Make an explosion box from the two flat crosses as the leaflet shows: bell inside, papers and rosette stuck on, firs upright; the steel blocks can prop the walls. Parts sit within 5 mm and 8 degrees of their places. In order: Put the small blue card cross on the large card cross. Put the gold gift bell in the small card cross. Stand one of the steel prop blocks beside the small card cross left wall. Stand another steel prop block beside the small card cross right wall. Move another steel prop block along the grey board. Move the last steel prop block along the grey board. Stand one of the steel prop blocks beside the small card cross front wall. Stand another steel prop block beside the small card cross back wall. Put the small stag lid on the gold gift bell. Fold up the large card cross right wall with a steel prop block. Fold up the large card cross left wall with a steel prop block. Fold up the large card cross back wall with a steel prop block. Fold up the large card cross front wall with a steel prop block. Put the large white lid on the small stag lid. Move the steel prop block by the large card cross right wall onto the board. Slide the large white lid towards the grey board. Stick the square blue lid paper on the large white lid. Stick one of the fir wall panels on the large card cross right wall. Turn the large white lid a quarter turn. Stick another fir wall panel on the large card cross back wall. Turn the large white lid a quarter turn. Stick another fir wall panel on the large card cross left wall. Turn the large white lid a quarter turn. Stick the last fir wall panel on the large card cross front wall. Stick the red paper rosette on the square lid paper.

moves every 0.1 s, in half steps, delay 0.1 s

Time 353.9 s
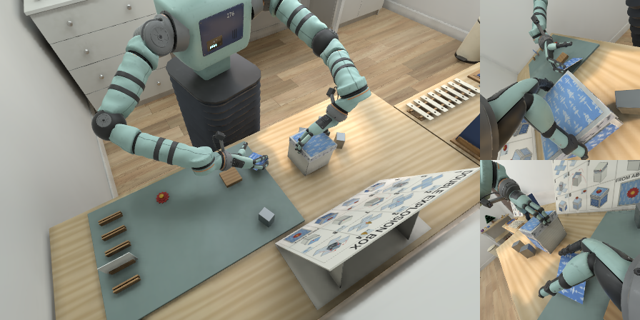C553 R500667384543538582579528445076t513500606i517582606m504594603e395622380 L548661385499600500588500548081t513523596i518399597m504400599e567620466

hold
hold
hold
hold
hold
Li500503502m499501500
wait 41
Lm501500500
hold
hold
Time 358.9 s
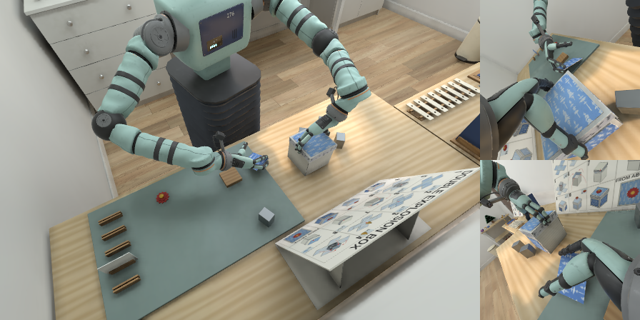C553 R500667384543538582579528445076t513500606i517582606m504594603e395622380 L548661385499600500588500548081t513523596i518399597m504399598e567620466

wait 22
Lm499501500
hold
hold
hold
R501492502506500512500t500498499i500503499m500501499
R501486502513502522500
R503482503516502526500
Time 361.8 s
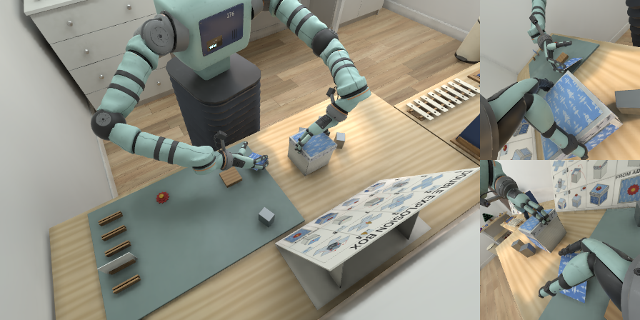C553 R500666384541537583577534446077t513499606i517583606m504594602e395621379 L548661385500600500588500548081t513523596i518399597m503400598e567620466

R503482503518502529500t500499500
R503482503520502529500i500502499m500499500
R503480503519502531500t500501500
R503480503519502531500t500501500m500499501
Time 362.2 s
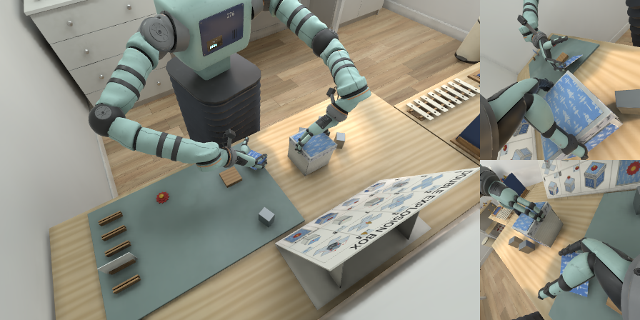C553 R500663384536532588566557452078t513498605i517582606m504594602e400612374 L548661385499600500588500548081t513523596i518399597m503400598e567619466

R503482505520502529500m500500501
R505482505520502529500
R505482503520502529500
R504482501518502527500
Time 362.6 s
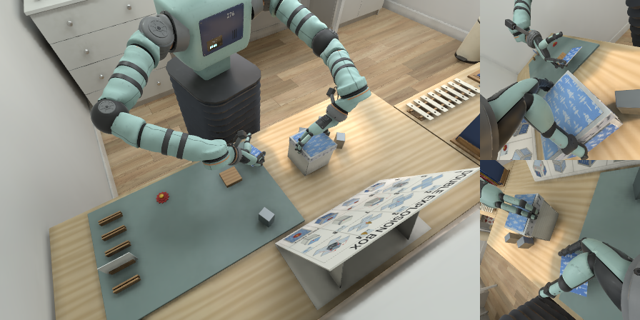C553 R501659385531526592550578462076t513499605i517581607m504594603e406606371 L548661385499600500588500548081t513523596i518399597m503400598e567620466

R506484499515502522500
R514490493509502514500
R520496484503500505500
R521496482
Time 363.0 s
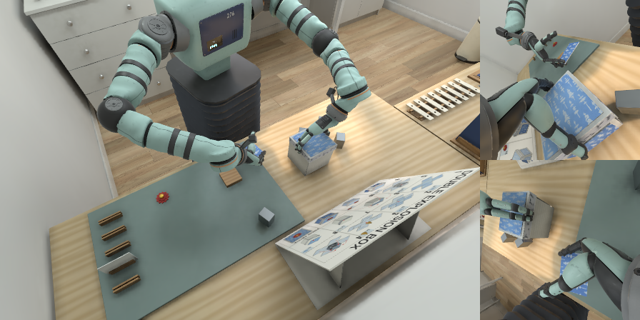C553 R503657383529520594538587469076t513499605i517581607m504594603e412604369 L548661385499600500588500548081t513523596i518399597m503400598e567620466

R518496486
hold
R502498500
hold
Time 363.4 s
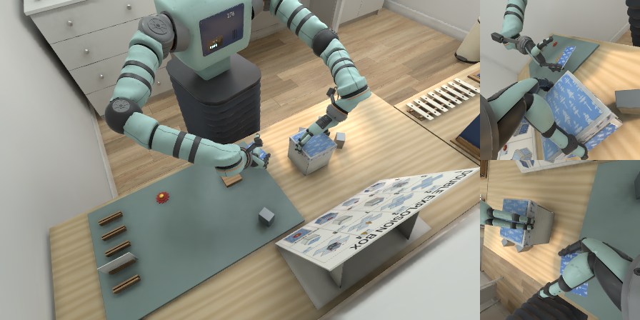C553 R506657380529520594538587470076t513499605i517581607m504594603e416605369 L548661385499600500588500548081t513523596i518399597m503400598e567620466

hold
hold
hold
hold
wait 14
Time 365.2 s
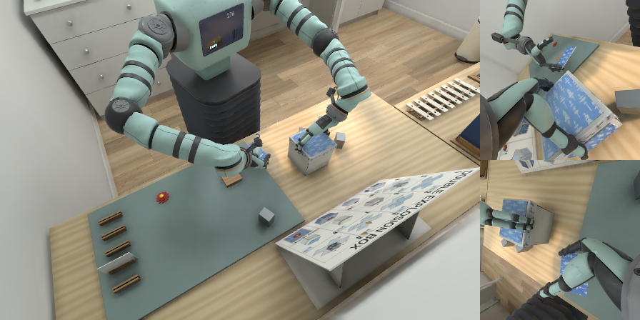C553 R506657380529520594538587469077t513499605i517582606m504594603e416605369 L548661385499600500588500548081t513523596i518399597m503400598e567620466

hold
hold
hold
hold
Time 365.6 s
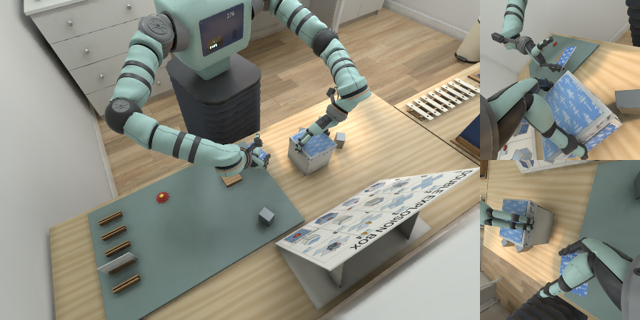C553 R506657380529520594538587469077t513499605i517582606m504594603e416605369 L548661385499600500588500548081t513523596i518399597m503400598e567620466

hold
hold
hold
hold
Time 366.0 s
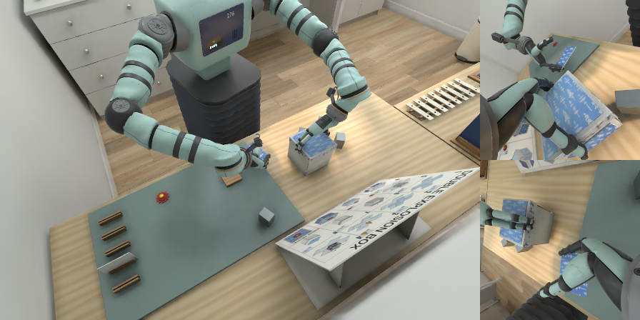C553 R506657380529520594538587469077t513499605i517583606m504594603e416605369 L548661385499600500588500548081t513523596i518399597m503400598e567620466

hold
hold
hold
hold
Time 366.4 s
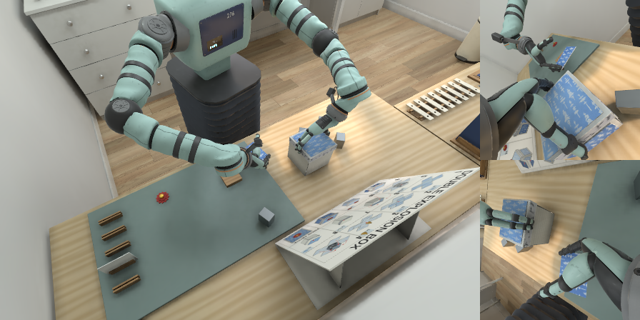C553 R506657380529520594538587469077t513499605i517583606m504594603e416605369 L548661385499600500588500548081t513523596i518399597m503400598e567620466

hold
hold
hold
hold
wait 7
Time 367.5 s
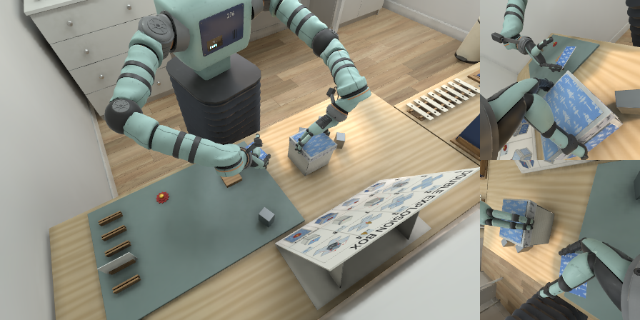C553 R506657380529520594538587469077t513499605i517583606m504594603e416605369 L548661385499600500588500548081t513523596i517399597m504400598e567620466

hold
hold
hold
hold
hold
hold
hold
Li499504501m501501500
hold
hold
hold
hold
hold
hold
hold
hold
hold
hold
hold
hold
hold
hold
hold
hold
hold
hold
hold
Li500503502m499501501
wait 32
R500496502
R495496495501502494500
R491496488503502488500e487524505 L498498501
R488496483503502486500e482536508 L484498496
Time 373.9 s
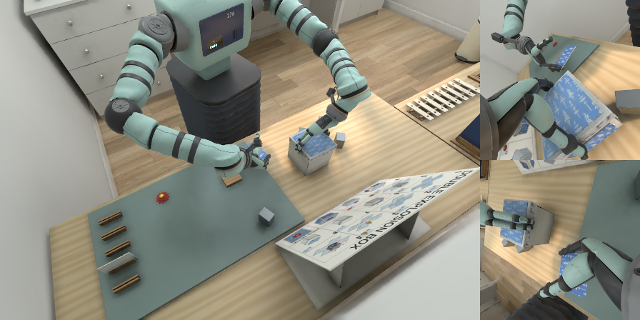C553 R506657379530519593540587469077t513499605i517583606m504594603e416605369 L548661385499600500588500548081t513523596i517399597m503400598e567620466

R486496480504504482500e479540512 L471498491
R483496477506504483500e480540514 L460496487
R483496477506504483500e484540515 L454496485
R486500480506504481500e488544516 L451498491t499499501i501503502m501500500
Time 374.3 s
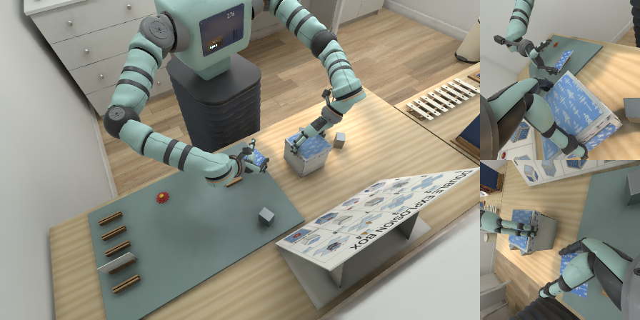C553 R503656374534513593549582471078t513499605i517583606m504594603e410613372 L543661383500600500588500548081t513523596i517399597m503400599e564620464

R492500482507504477500e496548518 L451498497
R496502481508506475500e502552519 L450498503
R498504481508506475500e507556522 L452498505
R500506482508506473500e513556524 L460498505
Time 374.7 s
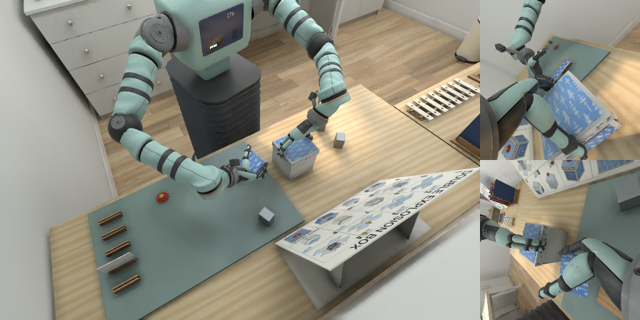C553 R501657369538502592561574473078t513499605i517583606m504594603e408623375 L532661381500600500588500548081t512523596i518399597m504399598e561621462

R500506482506506473500e519554523 L469498501
R500504482508506473500e527552525 L474498498
R500506482508506473500e533546524 L479498495
R500506482508506473500e540540522 L483498494
